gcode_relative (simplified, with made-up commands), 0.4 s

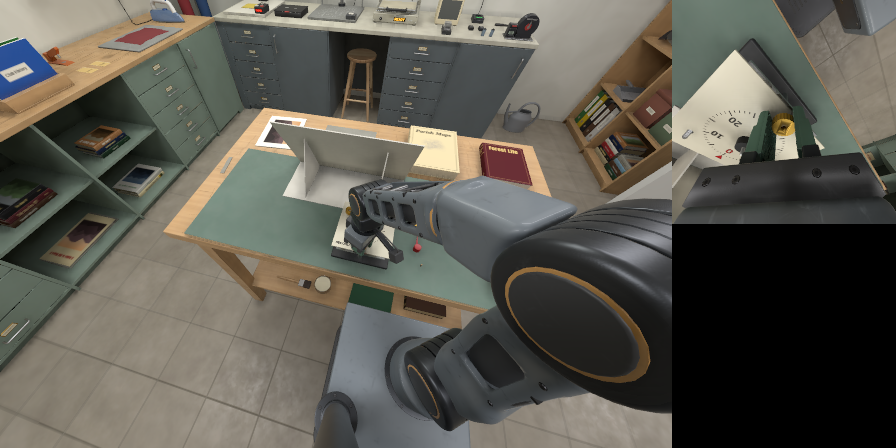R 312 189 97, 0 0 -100, -89 46 0, 25. Camera 9 184 630, 55 14 -83, 25 -97 0

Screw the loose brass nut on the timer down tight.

G91 G1 X0.0 Y0.0 Z0.0 A0.0 B0.1 C-7.3 S39.6
